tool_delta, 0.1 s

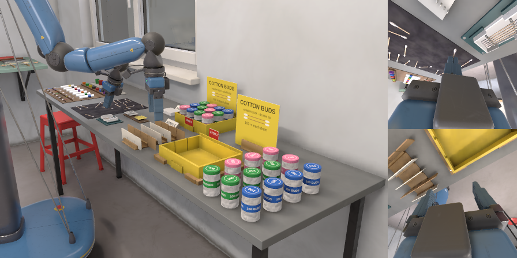R -128 349 1194, 0 100 0, 28 0 -96, 94. L -414 462 1719, -38 90 19, -44 1 -90, 1. Base. Camera 511, 0 32 95, 100 1 0

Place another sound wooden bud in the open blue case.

R500500500 L531531487511501524499 B500500500
